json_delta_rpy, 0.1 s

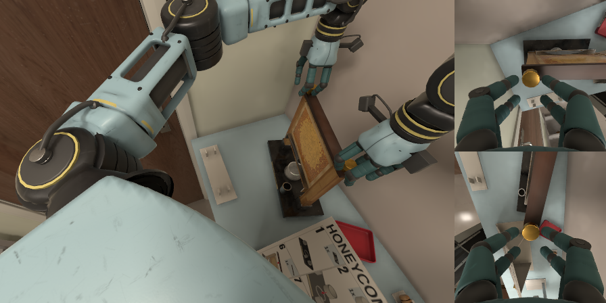R 411 -46 1184, 0 0 -100, 81 -59 0, 33, tips 18 -25 131, 19 25 131, -19 25 131, -19 -25 131. L 597 160 1184, 0 0 -100, -75 -66 0, 34, tips 19 25 131, 19 -25 131, -19 -24 131, -19 25 131. Base. Camera 109 46 1519, 42 36 -84, 65 -76 0

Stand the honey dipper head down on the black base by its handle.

{"right": {"position": {"x": -2.2, "y": -0.5, "z": 12.8}, "rotation": {"roll": 0.0, "pitch": 0.0, "yaw": 0.8}}, "left": {"position": {"x": -3.0, "y": 0.0, "z": 12.3}, "rotation": {"roll": 0.2, "pitch": -0.1, "yaw": -0.2}}}
